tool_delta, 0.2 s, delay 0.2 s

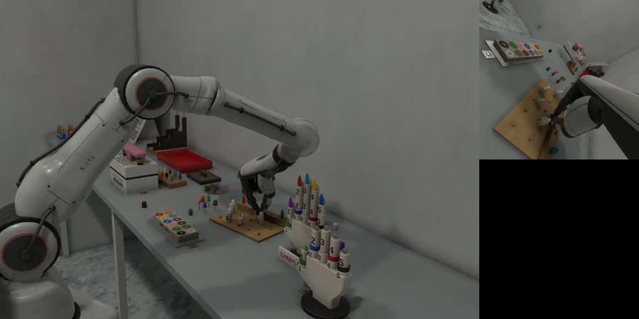R 66 450 1146, 9 96 26, -76 -10 64, 0, tips 21 52 176, 23 80 177, 9 64 89, -14 60 80, -31 59 72. Base. Camera 508, 0 26 97, 100 -2 0

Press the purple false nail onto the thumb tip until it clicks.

R499500500500502499507t500494500i499509501m500498504r500499504l501497503 B500500500
